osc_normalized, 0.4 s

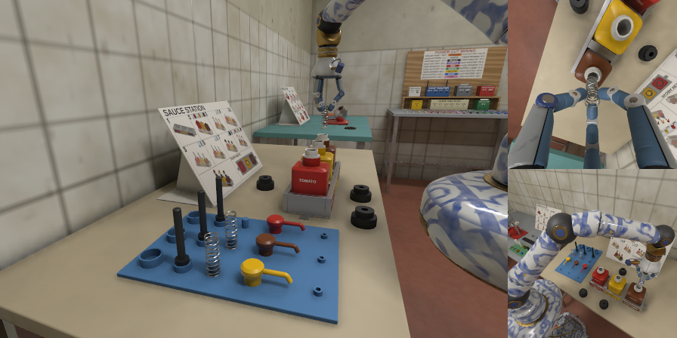R 448 -412 250, 0 0 -100, 100 1 0, 19, tips 0 -18 146, 15 9 146, -16 9 146. Base. Camera 346 524 314, 34 -90 -29, -94 -35 -2

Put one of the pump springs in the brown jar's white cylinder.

[0.000, -0.003, -0.017, 0.000, 0.000, 0.000, 0.94, 0.000, 0.000, 0.000, 0.000, 0.000, 0.000, 0.000, 0.000, 0.000, 0.000, 0.000, 0.000]
